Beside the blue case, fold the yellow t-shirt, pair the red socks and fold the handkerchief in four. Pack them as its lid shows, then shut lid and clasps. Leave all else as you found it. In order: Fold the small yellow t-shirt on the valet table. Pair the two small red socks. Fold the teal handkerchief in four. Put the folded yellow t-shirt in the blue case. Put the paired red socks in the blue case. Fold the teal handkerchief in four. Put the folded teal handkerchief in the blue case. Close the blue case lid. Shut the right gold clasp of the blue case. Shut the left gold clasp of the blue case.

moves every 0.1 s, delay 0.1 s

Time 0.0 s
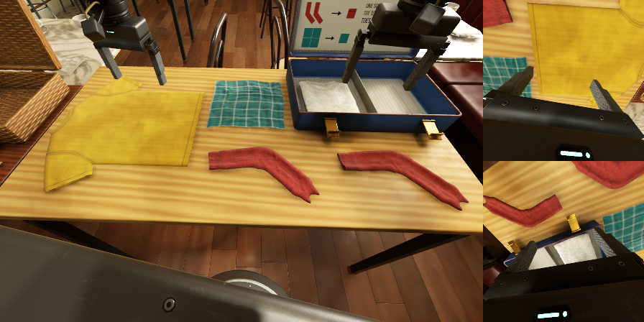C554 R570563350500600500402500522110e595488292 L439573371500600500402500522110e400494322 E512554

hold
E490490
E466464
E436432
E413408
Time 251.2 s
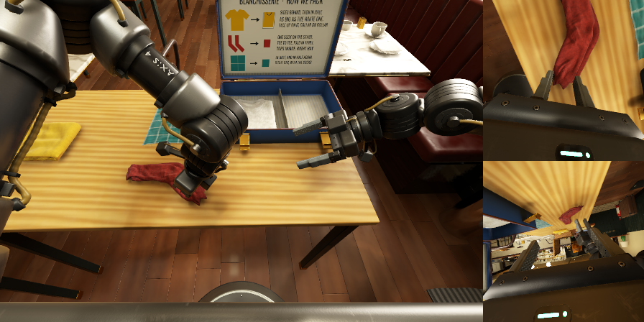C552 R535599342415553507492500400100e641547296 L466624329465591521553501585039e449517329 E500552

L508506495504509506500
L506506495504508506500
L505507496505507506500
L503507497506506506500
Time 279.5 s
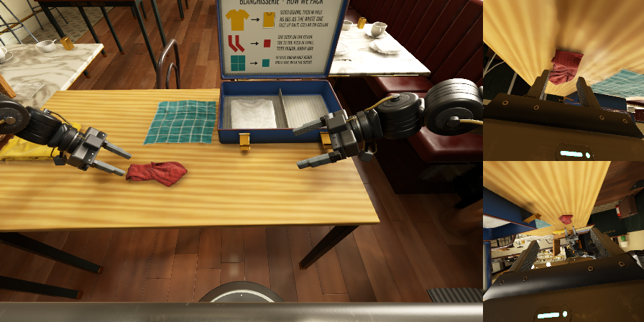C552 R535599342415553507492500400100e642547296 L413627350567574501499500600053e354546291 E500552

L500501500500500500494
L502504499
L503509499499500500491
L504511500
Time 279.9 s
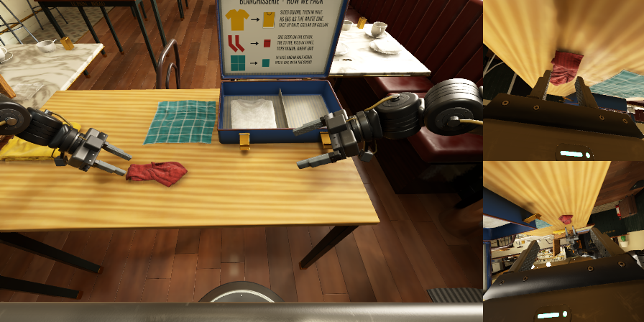C552 R535599342415553507492500400100e641547296 L413628350567574501499500600044e354547291 E500552

L503511500
L503510500
L502510500
L502509500
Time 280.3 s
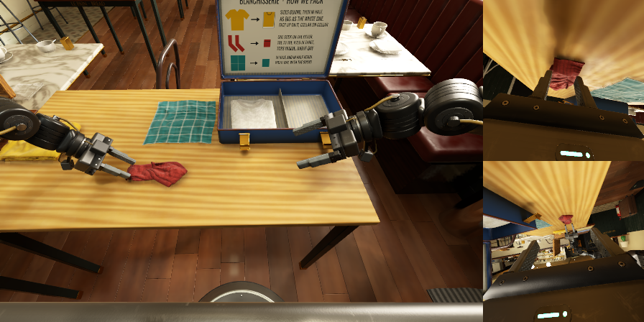C552 R535599342415553507492500400100e641547296 L415633350567574500499501600044e355549293 E500552

L501509500500500500497
L501505500500500500508
hold
hold
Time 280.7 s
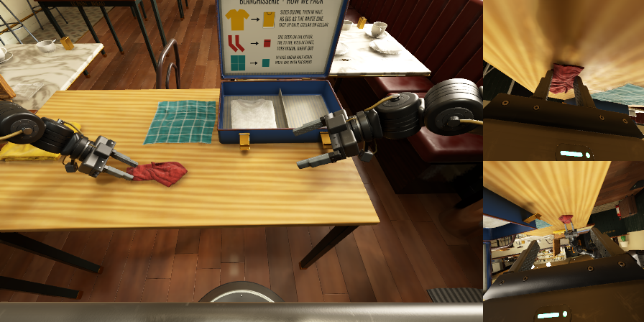C552 R535599342415553507492500400100e641547296 L415636350567574500499501600041e356551294 E500552

hold
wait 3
L500501500
L501502500
L502502500
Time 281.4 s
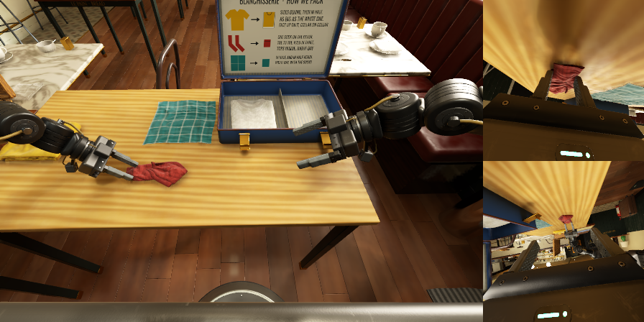C552 R535599342415553507492500400100e641547296 L415636350567574500499501600042e356551294 E500552

L502502500
L502502500
L502502500
L502502499
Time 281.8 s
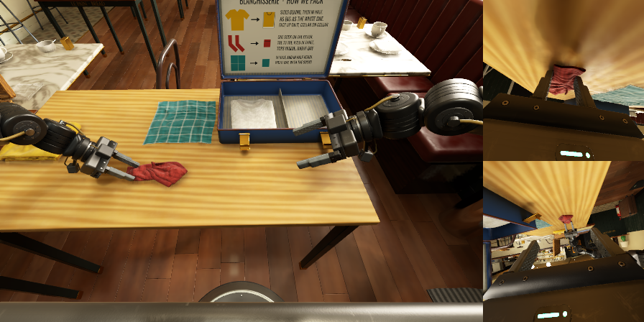C552 R535599342415553507492500400100e641547296 L416637350567574500499501600042e356551294 E500552

L502502499
hold
L501502500
hold
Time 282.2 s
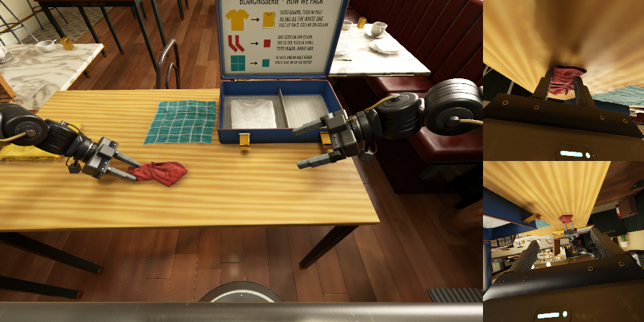C552 R535599342415553507492500400100e641547296 L417637350567574500499500600042e356552294 E500552

L501502500500500500496
hold
L500503499
L500503499499500501505
hold
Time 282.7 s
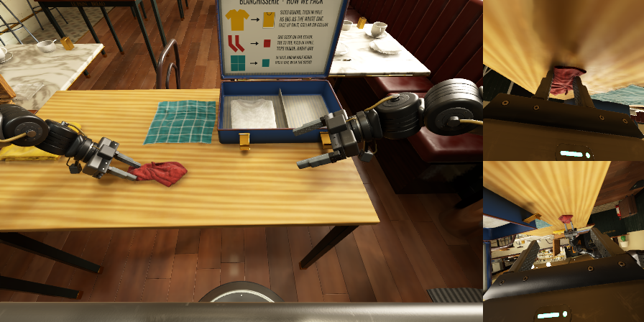C552 R535599342415553507492500400100e641547296 L417637350567574501499500600037e356552294 E500552

hold
L500503499499501500495
hold
L500503499499500500496
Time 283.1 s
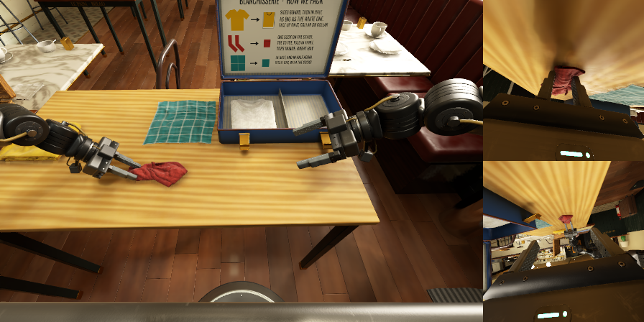C552 R535599342415553507492500400100e641547296 L417637350567574500500500600032e356552295 E500552

hold
L500503498499500501497
hold
L500504498499500500497
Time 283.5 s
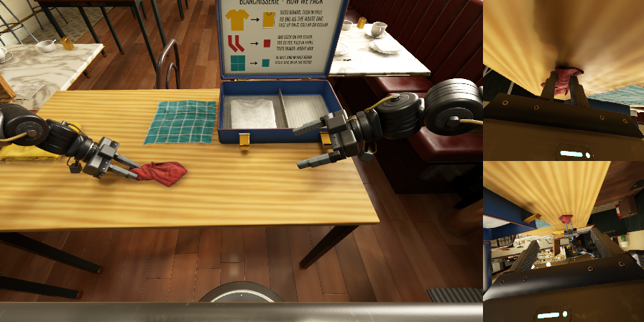C552 R535599342415553507492500400100e641547296 L417637350567574500500500600026e356552295 E500552

hold
L500503499499500500495
hold
L500504499499500501495
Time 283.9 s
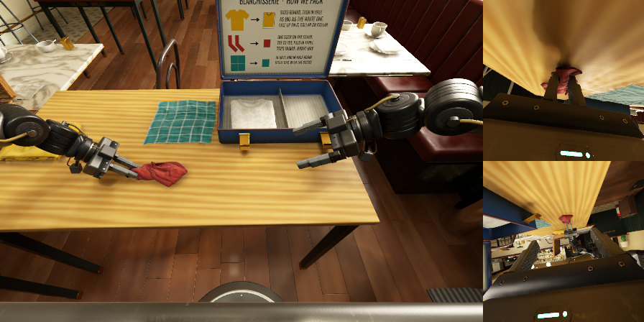C552 R535599342415553507492500400100e641547297 L417637350567574501499500600018e356552295 E500552

hold
L500503498499500501496
hold
L499504499499500500497
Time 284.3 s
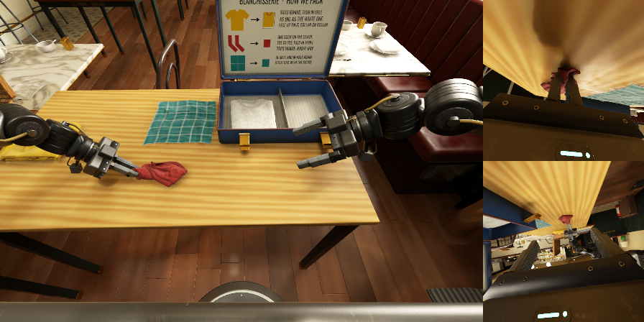C552 R535599342415553507492500400100e641547296 L417637350567574500499500600010e356552295 E500552

hold
L500504499499500501493
hold
hold
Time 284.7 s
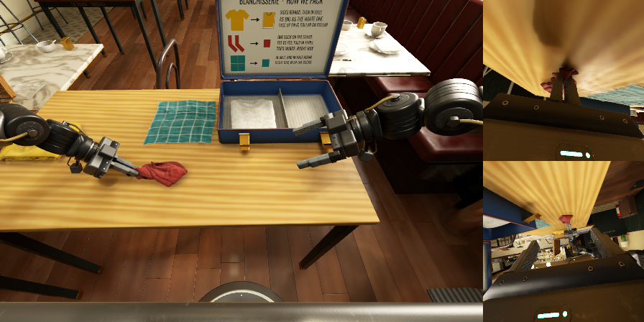C552 R535599342415553507492500400100e641547297 L417637351567574500499500600005e356552295 E500552

L499503498500500500500
hold
L500504499
L500504499
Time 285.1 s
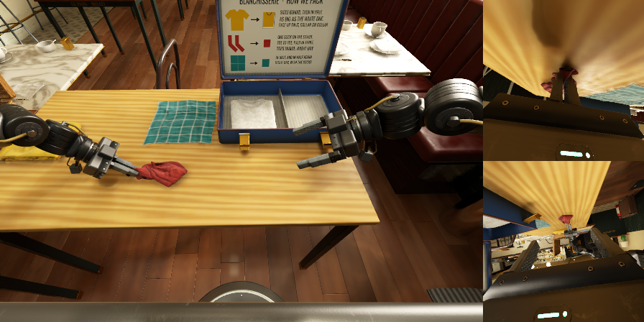C552 R535599342415553507492500400100e641547296 L417637350567574501499499600005e356552294 E500552

hold
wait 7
L501500499499501505500
L502497500499501509500
L504494501499502512500
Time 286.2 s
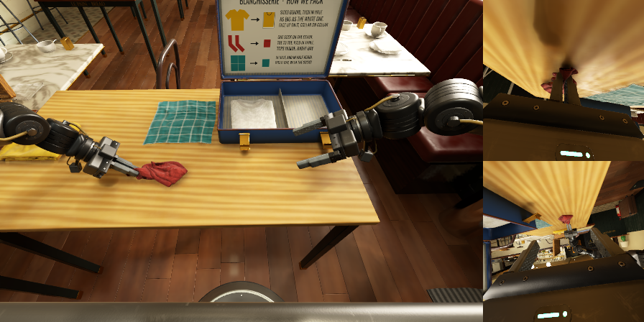C552 R535599342415553507492500400100e642547296 L417637350564577500500500600005e357551295 E500552

L505492501499502512500
L505490501500502512500
L505491501500502512500
L505492500500502512500
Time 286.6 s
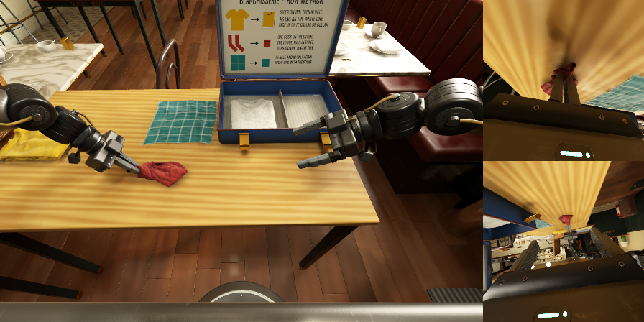C552 R535599342415553507492500400100e641547296 L419633351550586498502500600005e359546299 E500552

L506492500500502513500
L507492500500502513500
L509491500500502513500
L508493500501503514500
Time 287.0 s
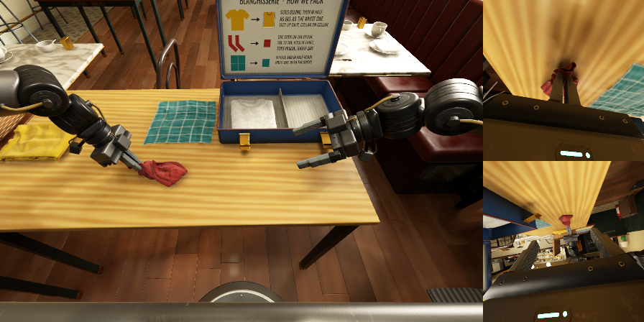C552 R535599342415553507492500400100e641547296 L422630351534594497505501600005e365540304 E500552

L508494501501503514500e525480520
L508495500501503515500e528481521
L509495500501502516500
L509496500501502516500
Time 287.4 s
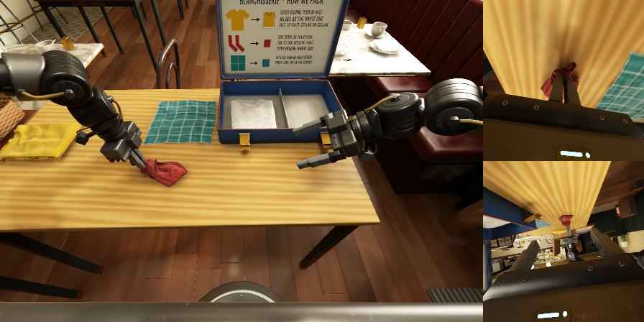C552 R535599342415553507492500400100e641547296 L425628351513599498509501600005e375532312 E500552

L509496500501503516500
L509497500502503517500
L509498500502503517500
L508499499502503517500
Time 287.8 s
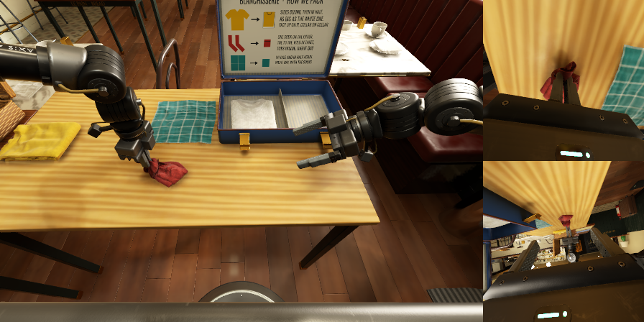C552 R535599342415553507492500400100e641547296 L429626351490599501512500599005e389527321 E500552

L507500499502503517500
L507501498502503517500
L507502498503503517500e555495515
L506503498503503517500e560493512
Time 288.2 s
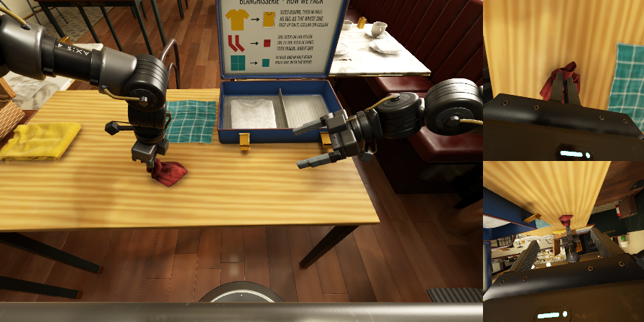C552 R535599342415553507492500400100e642547296 L432627350463593506517501599005e413525330 E500552

L506502498503503517500e561494508
L506502498502503517500e561499505
L505501499503502517500e561503502
L505502499503502516500e560506499
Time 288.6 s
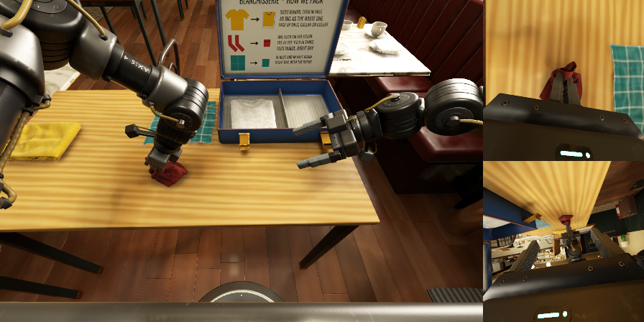C552 R535599342415553507492500400100e641547296 L434627350445583510520501598005e432524332 E500552

L505502498503503516500
L505502498503503516500
L505502498504503515500
L503501499503502509500
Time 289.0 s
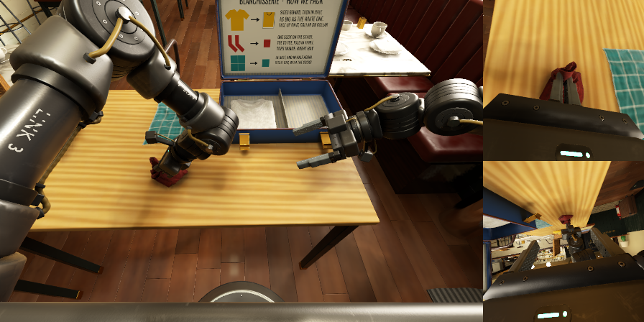C552 R535599342415553507492500400100e641547296 L436628349428567516523501597005e454529332 E500552

L501500500501501504500
hold
hold
L503499499500500499500
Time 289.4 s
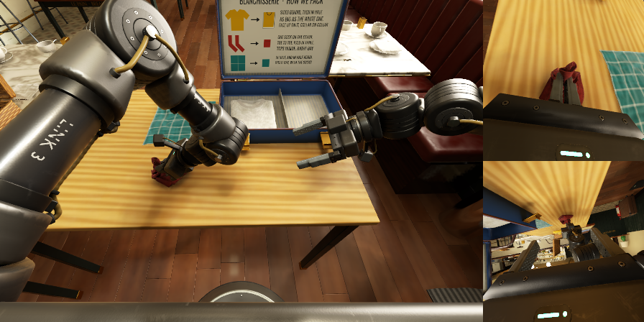C552 R535599342415553507492500400100e641547296 L437628349424562518524501597005e461533331 E500552

L506498499
L507499498
L507501498501500499510
L506502498500500500504
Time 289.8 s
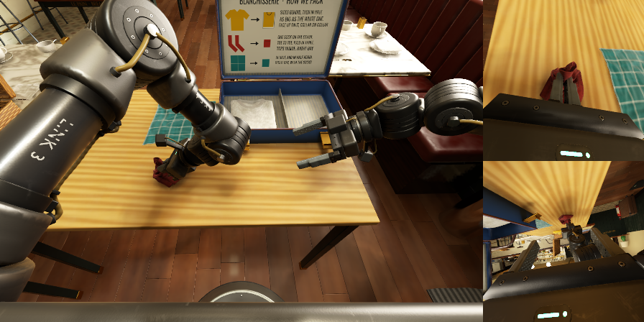C552 R535599342415553507492500400100e641547296 L439628348425563518524501597005e462532330 E500552

L506502498500500500507
L507501498
L508501498500500500506
L508501498
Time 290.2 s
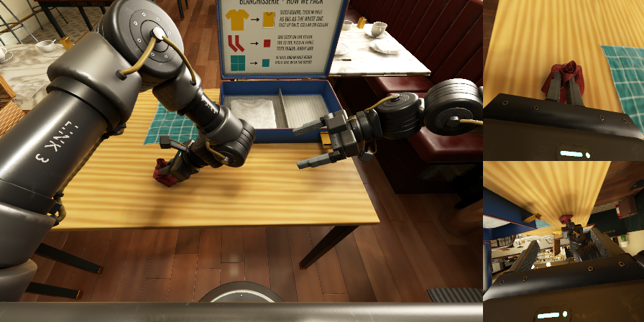C552 R535599342415553507492500400100e641547296 L442629347425563518524500597015e464533330 E500552

L508501498500500500504
L508500498
L509500498500500500505
L510499497500500499500
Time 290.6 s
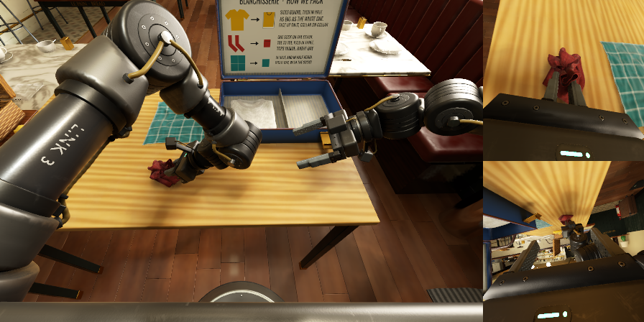C552 R535599342415553507492500400100e641547296 L445629347425563518524500597023e467534329 E500552

L510498497500500498508
L510497498499500497500
L510496498499500497513
L509491498499500496500e503482495
